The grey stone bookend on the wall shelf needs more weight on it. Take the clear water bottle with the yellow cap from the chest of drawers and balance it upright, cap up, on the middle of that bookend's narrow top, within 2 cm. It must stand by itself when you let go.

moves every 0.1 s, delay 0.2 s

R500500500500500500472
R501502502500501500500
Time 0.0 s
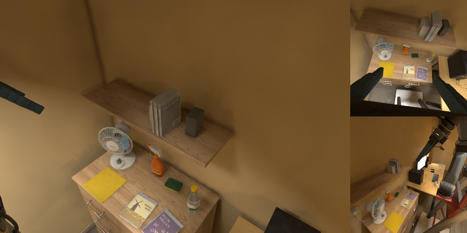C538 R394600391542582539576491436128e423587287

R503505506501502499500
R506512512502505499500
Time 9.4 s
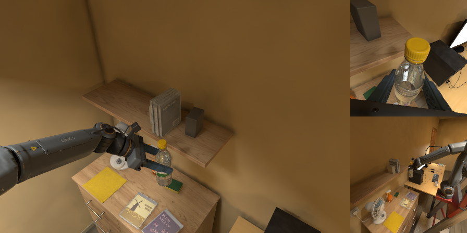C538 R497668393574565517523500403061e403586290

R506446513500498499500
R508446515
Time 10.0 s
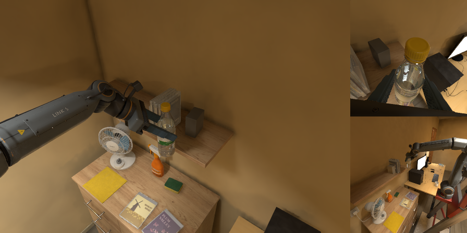C538 R502634403573565520527500404061e404586293

R522462533500496499500
R525468537501496499500
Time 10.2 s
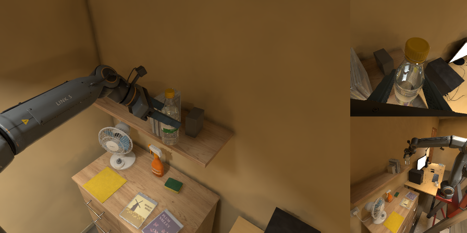C538 R506625409573565521529500404061e407585299

R528477541501496499500
R529486543500495499500
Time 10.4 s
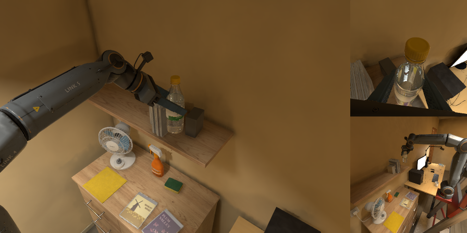C538 R511618417572565524531500405061e411585307

R528495542500495499500
R526501539501496499500
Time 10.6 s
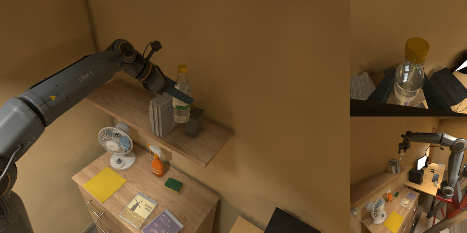C538 R517615426571565526534499406061e416586316

R521506532501497499500
R515508523501497499500
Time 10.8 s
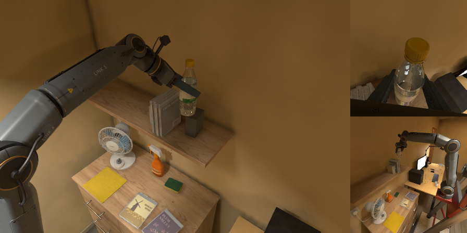C538 R523615435571565528537500407061e421587324

R509508514
R504507506
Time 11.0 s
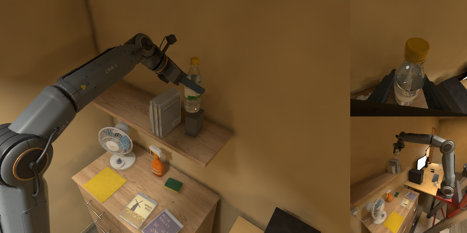C538 R527617441570565530539500408061e424589329

R501503502
hold
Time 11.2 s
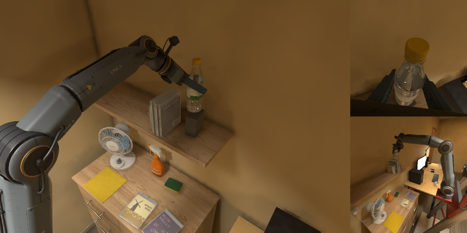C538 R528619442570564530540500408061e425589330

hold
hold
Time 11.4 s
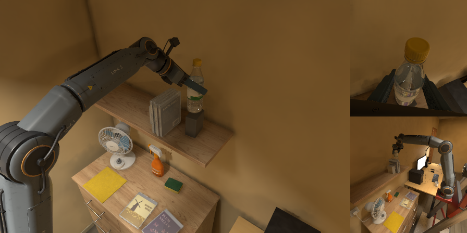C538 R528619443570564530540500408061e425589330

R500500499
R500503499
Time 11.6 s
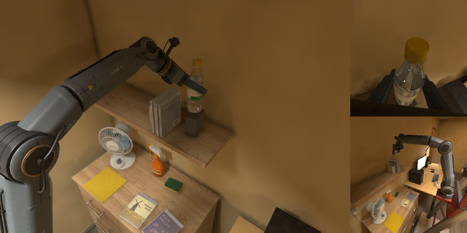C538 R528619442570564530540500408061e425589330

R501504499
R501504499
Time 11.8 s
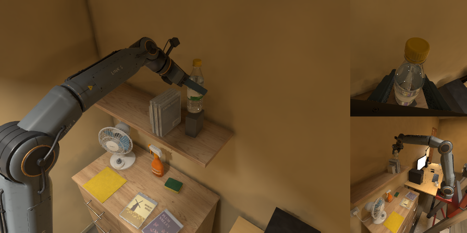C538 R528620442570564530540500408061e425589330

R501504499
R500504500
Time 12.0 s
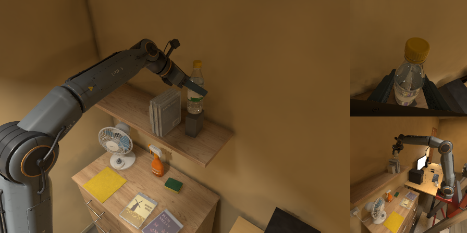C538 R529621442570564530540500408061e425589330

R500504500
R500504500
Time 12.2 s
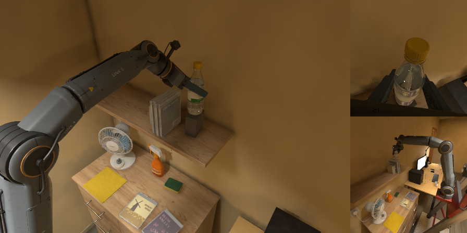C538 R529622442570564530540500408061e425589330

R500503500
R499503500
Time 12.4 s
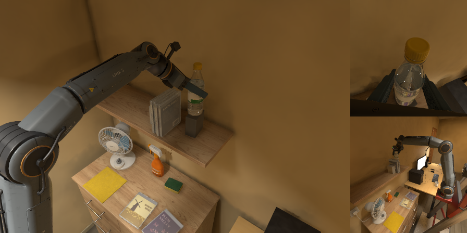C538 R529623442570564530540500408061e425589330

R499503499
R500502499
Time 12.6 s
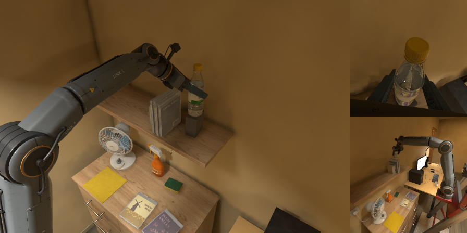C538 R529624442570564530540500408061e425589330

R500499500
R500499500
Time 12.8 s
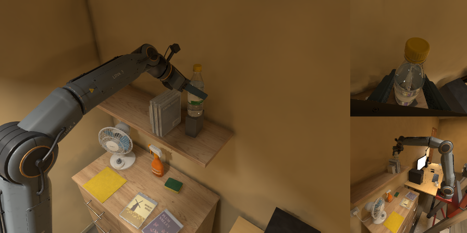C538 R529624442571564531540500408061e424589330

hold
hold
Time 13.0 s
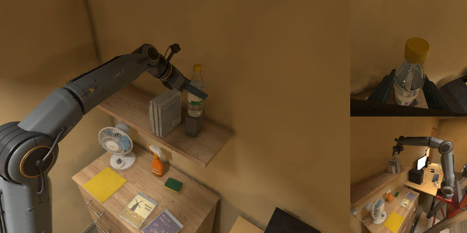C538 R529624442570564530540500408061e425589330

hold
hold
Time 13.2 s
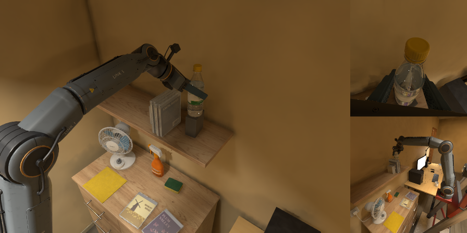C538 R529624442570564530540500408061e425589330

R500500500500500500540
R500500500500500500540
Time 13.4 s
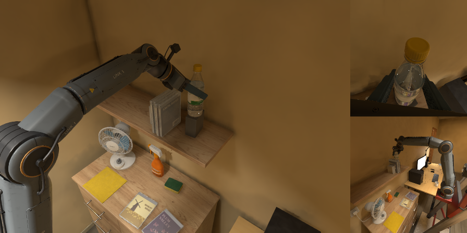C538 R529624442570564530540500408061e425589330

R500500500500500500540
R500500500500500500540
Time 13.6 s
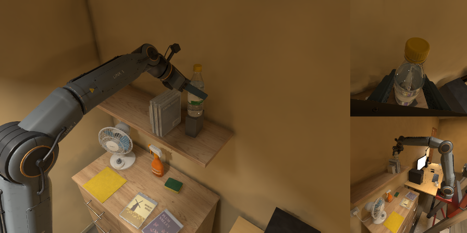C538 R529624442570564530540500408071e425589330

R500500500500500500536
hold
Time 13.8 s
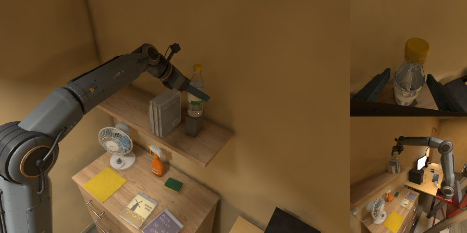C538 R529624442570564530540500408101e425589330

hold
hold
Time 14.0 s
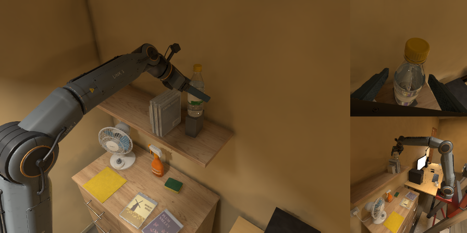C538 R529624442570564530540500408101e425589330

hold
hold
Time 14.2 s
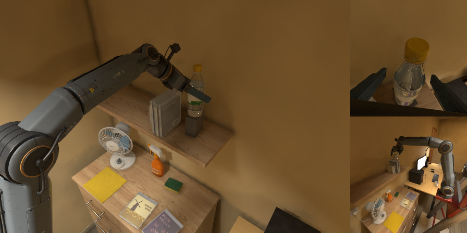C538 R529624442570564530540500408128e425589330

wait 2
R497497498
R493494497
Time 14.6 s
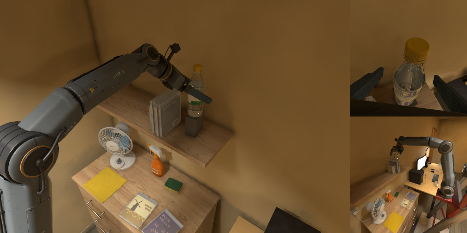C538 R529624442570564530540500408128e425589330

R486488494
R480483492
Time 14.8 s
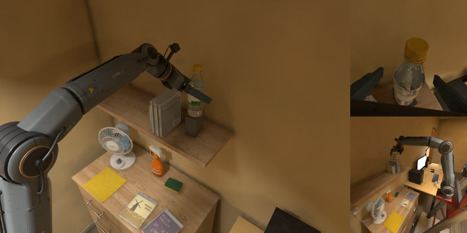C538 R527623441570564530540500408128e424589329

R473475488
R469471486
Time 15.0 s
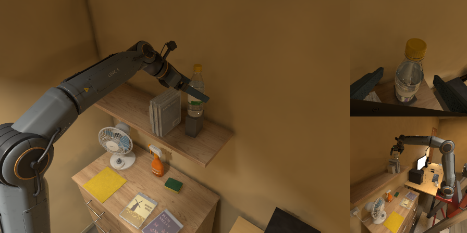C538 R523620440570564531540500408128e422588326

R469472486
R472474488
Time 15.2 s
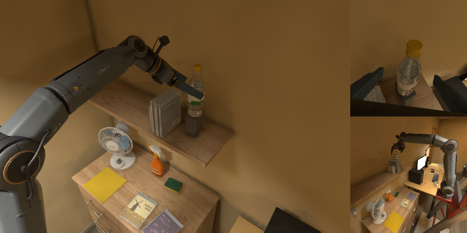C538 R517613437571564531540500408128e419587322

R477479490
R482483492
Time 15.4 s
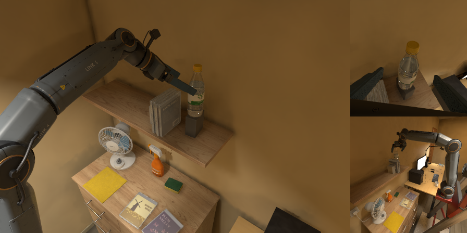C538 R510607434571564531540500408128e416586319

R488489495
R492493497
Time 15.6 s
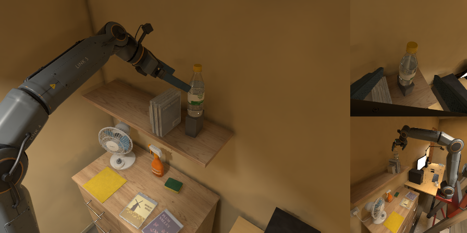C538 R506604432571564530540500408128e415586317

hold
hold
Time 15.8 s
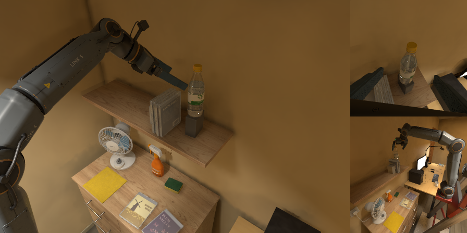C538 R504602432571564530540500408128e414586316

hold
R500500500
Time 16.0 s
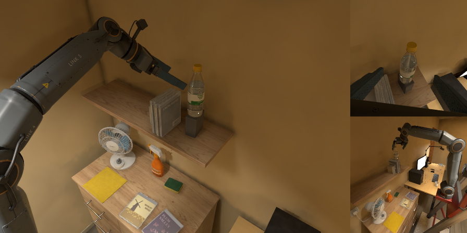C538 R504602431570564530540500408128e414586316

hold
hold
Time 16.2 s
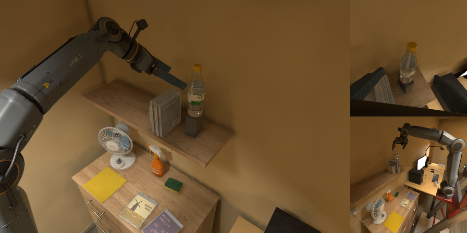C538 R504602431570564530540500408128e414586316

hold
hold
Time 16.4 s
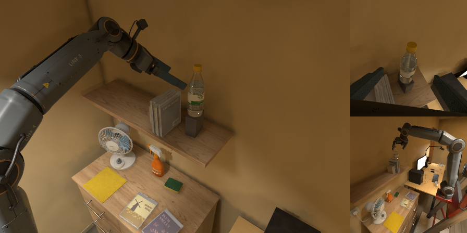C538 R504602431570564530540500408128e414586316

hold
hold
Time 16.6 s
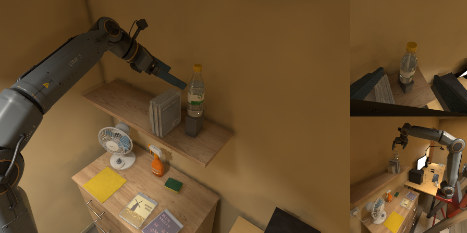C538 R504602431570564530540500408128e414586316

hold
hold
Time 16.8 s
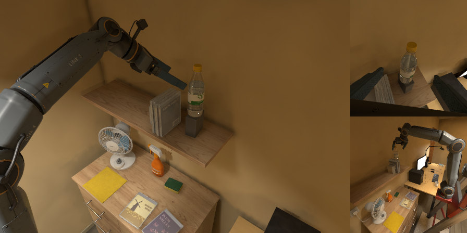C538 R504602431570564530540500408128e414586316

done
